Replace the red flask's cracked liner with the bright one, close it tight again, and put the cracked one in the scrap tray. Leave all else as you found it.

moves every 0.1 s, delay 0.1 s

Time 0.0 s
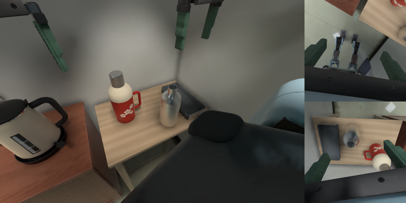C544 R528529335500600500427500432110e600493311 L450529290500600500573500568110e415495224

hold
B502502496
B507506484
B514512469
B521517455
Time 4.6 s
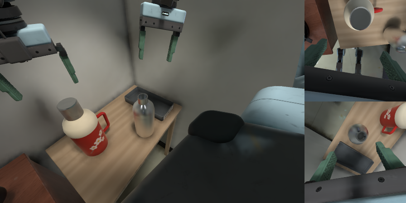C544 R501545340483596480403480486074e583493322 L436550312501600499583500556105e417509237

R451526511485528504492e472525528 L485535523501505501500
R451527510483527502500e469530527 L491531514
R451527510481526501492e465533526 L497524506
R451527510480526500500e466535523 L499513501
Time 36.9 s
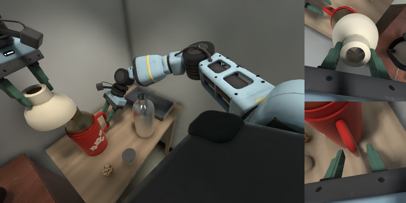C544 R445615341451575456433500574044e541546345 L426554307500600501475501403052e416501230

R507450490496510507500 L480500452e469497456
R499451479495512509506 L481500456e471504459
R495450475494514509500 L485501465e477507468
R494451474494514509513 L489500476e484508478
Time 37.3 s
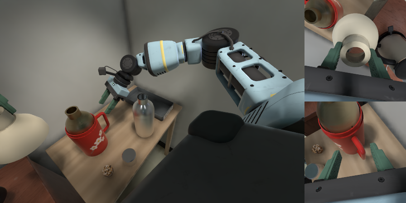C544 R447594337438568460444498583059e554536346 L417553287500600500475500403052e402499211

R490454474495513509500 L495499489e491507490
R486462474495512508515 L499500497e497503498
R480480478496509506500
R478499485498504503500
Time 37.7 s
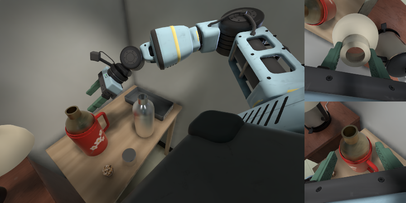C544 R443574325423556469462499592086e560524344 L414553280500600500475500403052e397502205

R486505493
hold
hold
R501500500
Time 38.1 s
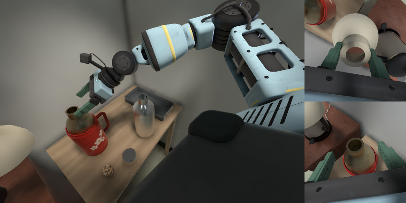C544 R437574321421553471465500594087e554521343 L414554280500600500475500403052e398502205

R499501500
R494505498
R490510495500500500486
R486514493
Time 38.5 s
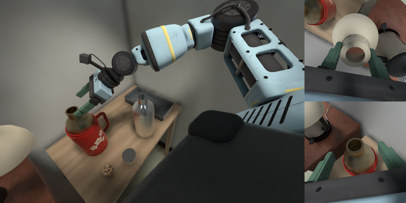C544 R436575321421553471465500594087e553522343 L414554280500600500475500403052e397502205

R483514493500500500479
R484512494
R487509495
R493505497
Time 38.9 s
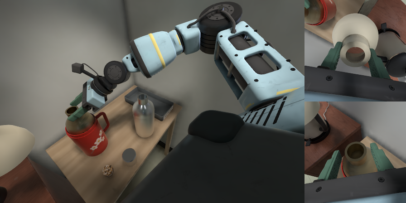C544 R430581318421553471465500594060e545523343 L414554280500600500475500403052e398502205

hold
R500500501
R500499501500500500477 L500500500
R500500500
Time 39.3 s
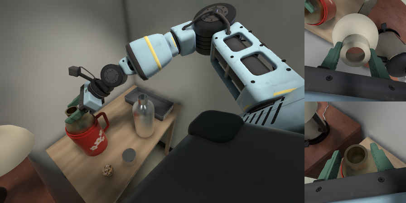C544 R428582317421553471465500594060e542524343 L414554280500600500475500403052e398502205

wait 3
R500500500500500500495
hold
hold
R500491500
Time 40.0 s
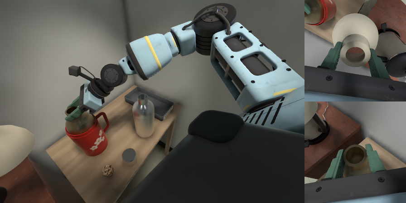C544 R428582317421553471465500594041e542524343 L414554280500600500475500403052e397502205

R500479500
R499462500
R500452500
R500447500500501501500
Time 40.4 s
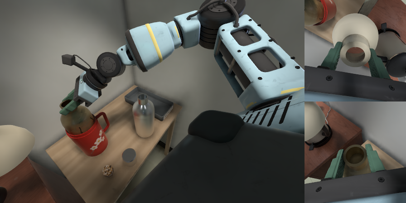C544 R428571317421554470465500594041e544519341 L414554280500600500475500403052e398502205

R500446500
R500445500
R500446501e507485493
R503448505500501501500
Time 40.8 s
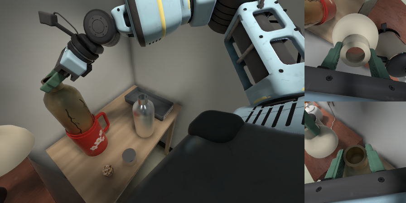C544 R428548317421554471466500594041e548508337 L414554280500600500475500403052e398502205

R508454513500504501500
R516473528500508501500
R524491542500511501500
R529501548500513501500
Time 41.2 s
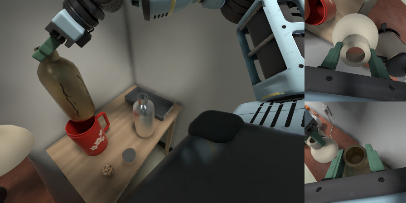C544 R433532326418553478474500597041e554503335 L414553280500600500475500403052e398502205

R529501548500513501500
R529502547500513500500
R529502547500513500500
R529501547500513500500
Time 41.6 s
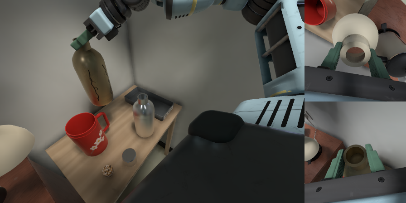C544 R446533347415553494493500600041e567504335 L414554280500600500475500403052e398502205

R529501548500513500500
R529502548500513500500
R529504547500513500500
R528509545500513500500
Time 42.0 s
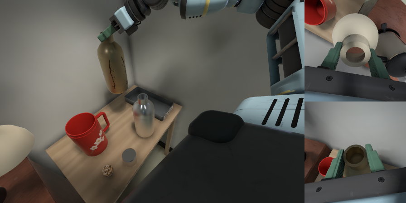C544 R459535368416553511513500599041e576505334 L414554280500600500475500403052e398502205

R528515545500512501500
R527522542501511501500
R525529538500511500500
R520536531500509500500
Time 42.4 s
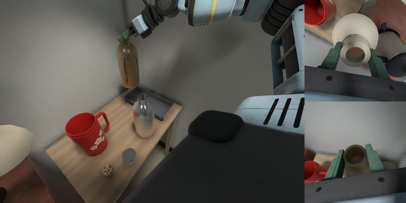C544 R471543388419552526531499595041e581509334 L414554280500600500475500403052e398502205

R515543524500507500500
R511548517500505499500
R508550511500503499500e495512507
R504547505e493512507
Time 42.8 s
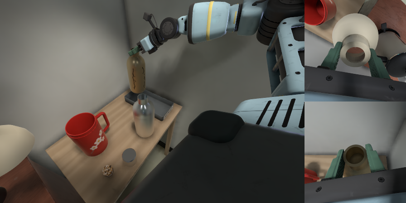C544 R477563398422553534540499592041e582515336 L414554280500600500475500403052e398502205

R502543502e494514507
R501531500e496513506
R501518499e498510504
R501513499
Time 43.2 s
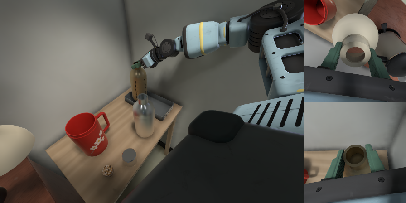C544 R477579399422553535540499591041e580522339 L414554280500600500475500403052e398502205

R500511499499500500527
R500505500
hold
hold
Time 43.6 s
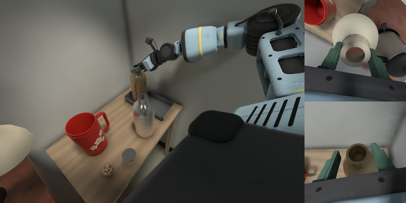C544 R477582399422553534540500591068e580524340 L414553280500600500475500403052e398502205

R500501500
hold
hold
hold
R507493497500500500503
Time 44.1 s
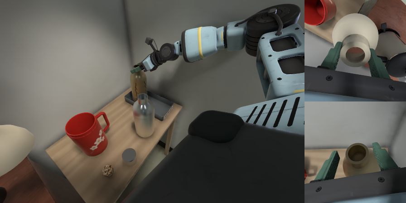C544 R477583399422553534540500591068e580524340 L414553280500600500475500403052e398502205

R515485492500500500509
R522478484500499500500
R526476475500498500504
R523482465500495500500e532485479
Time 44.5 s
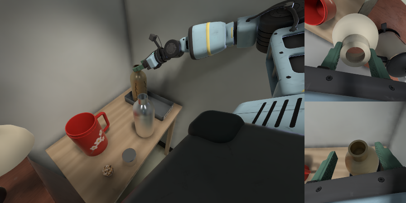C544 R483577395422553534540500592077e586520337 L414553280500600500475500403052e398502205

R518491457500493500503e530490480
R515496452500492500500
R514498450500491500503
R513499450499491499500
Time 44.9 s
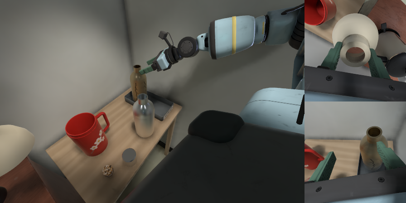C544 R492572378419552527532500595084e600516328 L414554280500600500475500403052e398502205

R513498450499491499503
R513498450500491500500
R513500450500491500503
R510504452500492500500
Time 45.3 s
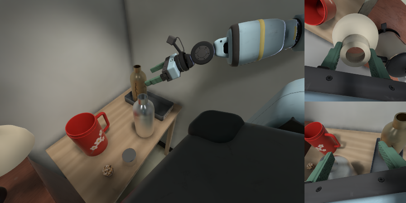C544 R498571356416552516519500598090e611516319 L414554280500600500475500403052e398502205

R506510456500492499500
R499516472499494499500
R493518488
R494512496500499500500
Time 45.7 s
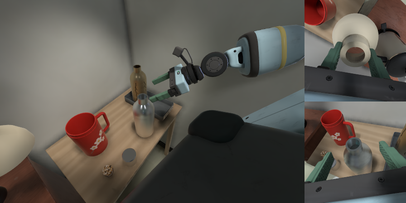C544 R500575338415553507508500600093e615516314 L414554280500600500475500403052e397502205

R498504499
hold
hold
R494504502
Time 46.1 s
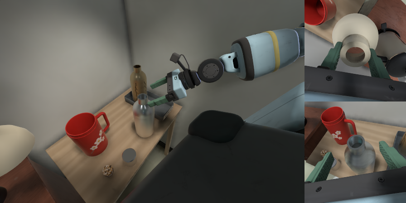C544 R499578337415553506507500600093e613515316 L414554280500600500475500403052e398502205

R486508503500500500483
R481511503
R479512502500500500471
R481511501e470492517
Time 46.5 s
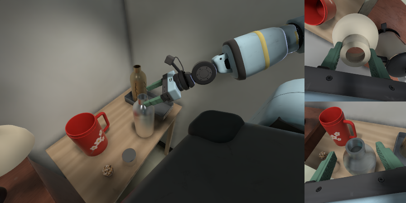C544 R494581338415553506507500600076e605512322 L414554280500600500475500403052e398502205

R485509500e478497513
R493505500e488498506
hold
hold
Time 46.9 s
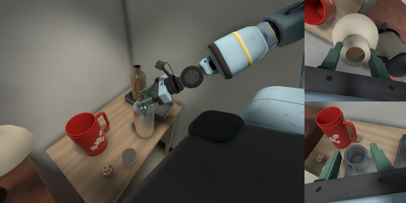C544 R487584338415553506508500600059e595509327 L414554280500600500475500403052e398502205

R500499500500500500478
hold
hold
hold
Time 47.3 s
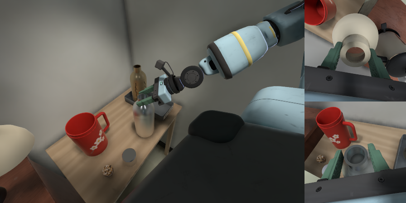C544 R487584338415553507508500600043e595508327 L414553280500600500475500403052e398502205

hold
hold
R500491500500500500495
R500479500
R500464500
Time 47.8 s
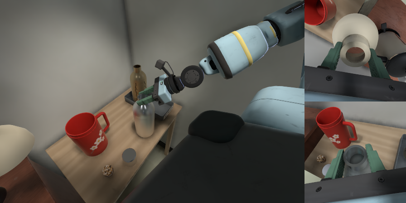C544 R487583338415553506508500600042e596508326 L414553280500600500475500403052e398502205

R500453500
R499447500
R498446500
R494446498501499501500
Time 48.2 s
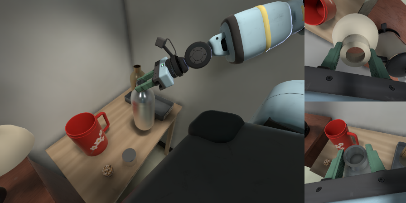C544 R487564338416554506507500600042e602503318 L414553280500600500475500403052e398502205

R488448496501498501500
R477455493500496501500
R466462489500493501500
R457475485500491501500
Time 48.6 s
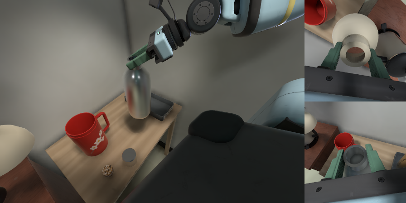C544 R482542336416554503504500600042e601499315 L414553280500600500475500403052e397502205

R452484483501490501500
R450493482501490501500
R449498482500490500500
R449501482500490500500e450505521
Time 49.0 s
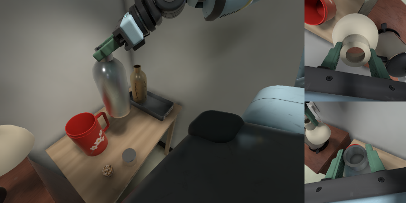C544 R462535329416553491489500599042e584494323 L414553280500600500475500403052e398502205

R449501482501489501500e450513522
R451501483500489501500e450517520
R454500484500490500500e451517515
R463500487500493500500e461516510
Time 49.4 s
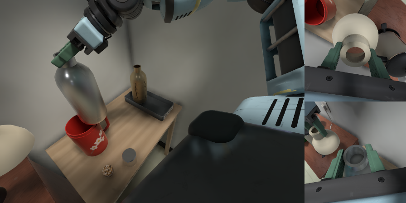C544 R440535321418553477473500596042e561498332 L414553280500600500475500403052e398502205

R474500490500495501500e472514507
R488499496e487508504
R497499499
hold
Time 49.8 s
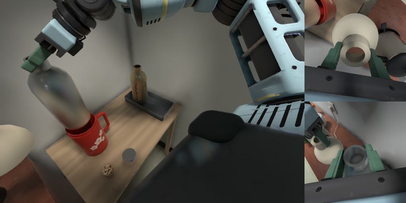C544 R428535317420553471466500594042e549504335 L414553280500600500475500403052e398502205

hold
R501504500500500499500
R501511500500500498500
R501516500499500498500
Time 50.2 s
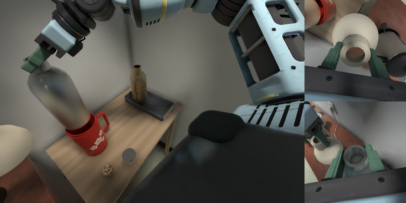C544 R428536317421553471466500594042e548504335 L414554280500600500475500403052e398502205

R501519500
R501525500500500500500
R500530500
R500535500
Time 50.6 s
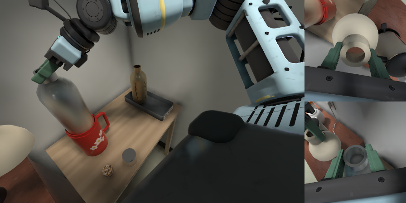C544 R428545317421554471466501594042e548507337 L414554280500600500475500403052e398502205

R501539501
R501540500
R501541500
R501539499
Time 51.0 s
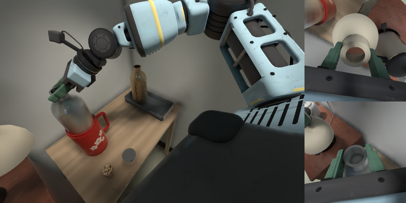C544 R428562317421554471466501594042e545513339 L414554280500600500475500403052e398502205

R501536500500499500500
R501527500
R501518500
R500512500
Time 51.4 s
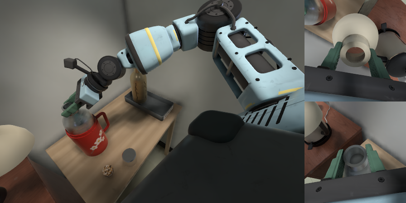C544 R428578317421554470465501594042e543522342 L414554280500600500475500403052e398502205

R500511500501500500524
R500506500
hold
hold
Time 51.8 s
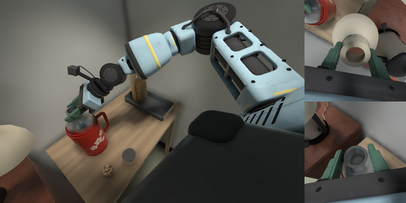C544 R428582317421554471465500594057e542524342 L414554280500600500475500403052e398502205

hold
hold
R508495503
R518488507
R529483512
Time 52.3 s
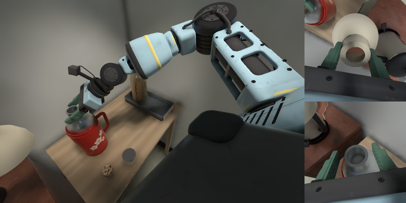C544 R429581318421554471465501594066e544523343 L414554280500600500475500403052e398502205

R535484517501498499495
R531499523502493495500
R524516529504488492496
R516527531505486491500
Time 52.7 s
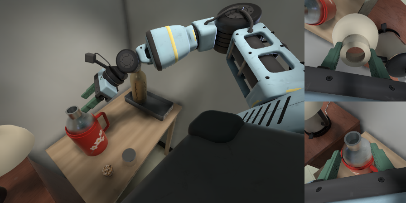C544 R442577325424557468461500592061e558525344 L414553280500600500475500403052e397502205

R512531530505486492495
R510533528505486492500
R509536526505487491496
R505542519505489493500
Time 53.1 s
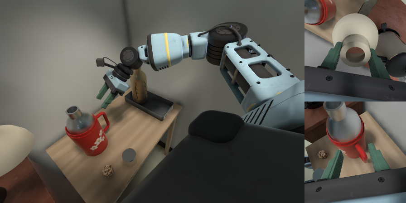C544 R448589339440568458443499582052e555535346 L414554280500600500475500403052e398502205

R499545511504492495500
R496538503502496497500
R495526498501499499500
R497513497
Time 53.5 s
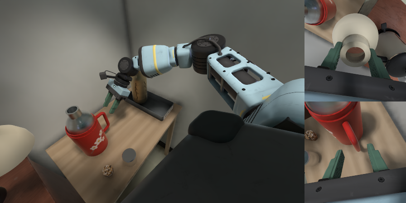C544 R449607344451574455433500574048e545543346 L414554280500600500475500403052e398502205

hold
hold
hold
R496504497500500500497
R492509493500500500492
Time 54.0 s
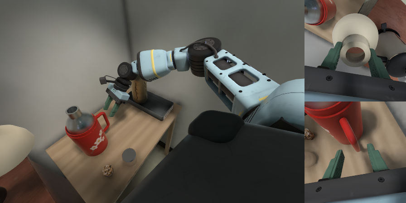C544 R448611343451575455433500574048e544544346 L414554280500600500475500403052e398502205

R490513491
R491513492500500500493
R492512493
R493510494
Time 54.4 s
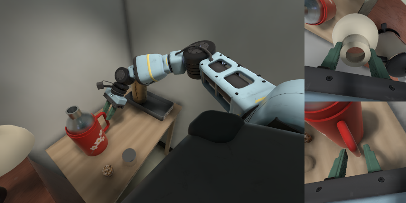C544 R444616340451575455433500574033e540547345 L414554280500600500475500403052e398502205

R496505496
R499501499
hold
R500500500500500500467
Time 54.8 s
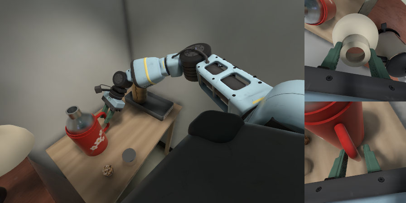C544 R442618338451575455433500574033e538548345 L414554280500600500475500403052e398502205

hold
hold
hold
hold
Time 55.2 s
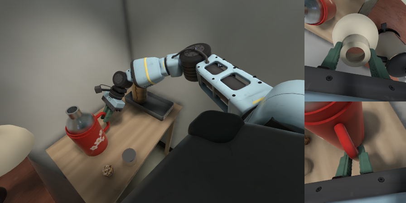C544 R442618338451575455433500574014e538548345 L414554280500600500475500403052e398502205

hold
L503500508
L508500518
L513500530
L517500538
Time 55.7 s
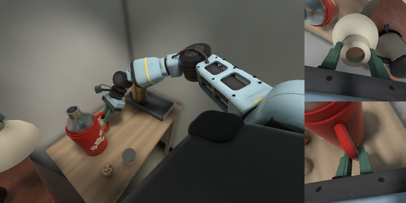C544 R442618338451575455433500574014e538548345 L416554286500600500475500403052e399502209

L519500543
L519501545
L520501545
L520504544
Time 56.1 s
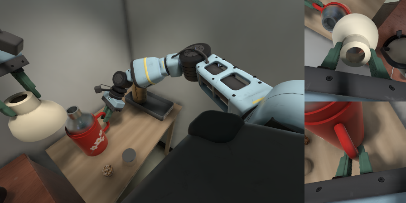C544 R442618338451575455433500574014e538548345 L425554305500600499475499403052e409504227

L516516538
L513529530
L507538517
L502540506
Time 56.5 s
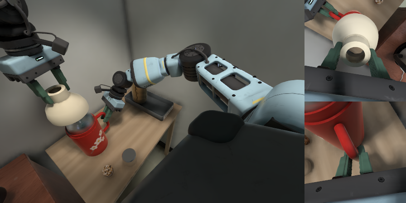C544 R442618338451575455433500574014e538548345 L432563320500600499475499403052e422512242

L500533500
L499521499e496505500
L500511500
hold
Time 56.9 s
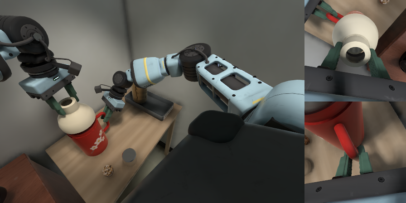C544 R442618338451575455433500574014e538548345 L432575320500600500475500403052e420518244

L500501500
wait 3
L500500500
L499502500
L499505500
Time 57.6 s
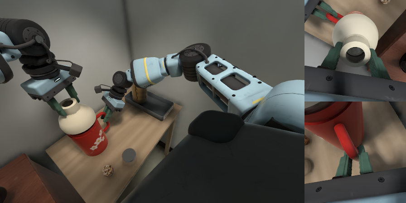C544 R442618338451575455433500574014e538548345 L432576320500600500475500403052e420518244

L500507500
L500505500
hold
hold
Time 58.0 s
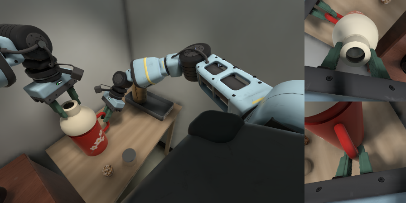C544 R442618338451575455433501574014e538548345 L431579320500600500475500403052e420519244

L500501499
L500503499
L500505499
L500506499
L500504499
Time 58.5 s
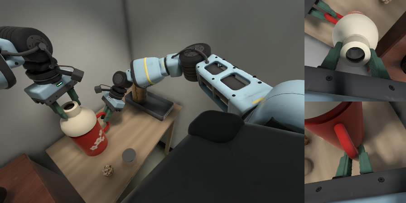C544 R442618338451575455433501574014e538548345 L431580320500600500475500403052e419520244

hold
L500500500
hold
L500500500500502500500
L500500499500510500500
